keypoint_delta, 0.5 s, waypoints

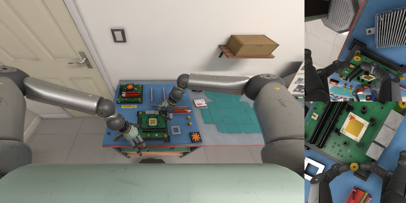R 79 656 342, -28 95 -15, -56 -3 83, 21, tips 0 -21 129, 23 102 129, 0 18 130, -23 102 130. L -82 631 193, 33 94 2, -40 12 91, 22, tips 0 21 129, 23 -102 129, 0 -19 131, -23 -102 130. Base. Head 0 54. Camera 691, 0 81 58, 100 0 0

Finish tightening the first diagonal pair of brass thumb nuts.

R497500504506499499504499485t500501500i500500500m500499500r500501499 L500494500502499495498500503t500500500i500500500m500500500r500500500 B500500500
